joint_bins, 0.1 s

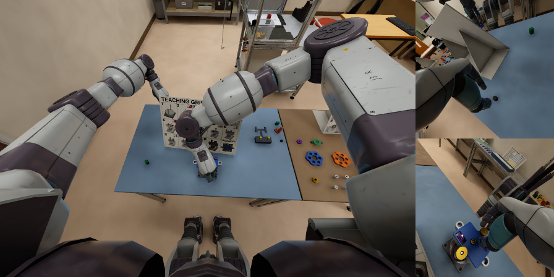R joints 93 17 -120 119 106 -74 -109, 297 4 124, 4 1 -100, -92 -40 -4, 28, tips 21 33 153, 34 82 154, 9 82 155. L joints 69 28 -67 43 98 -98 -122, 728 277 71, 0 -1 -100, 68 73 -1, 15, tips 21 -33 153, 23 -83 155, 9 -54 93. Torso joints 565. Base. Head 0 60. Camera 99 0 748, 50 0 -87, 0 -100 0

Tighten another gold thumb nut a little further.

128 128 128 128 128 128 128 60 128 128 128 128 128 128 128 128 128 128 128 128 128 128 128 128 32 128 128 128 128 128 128 128 128 128 128 128 128 128 128 128
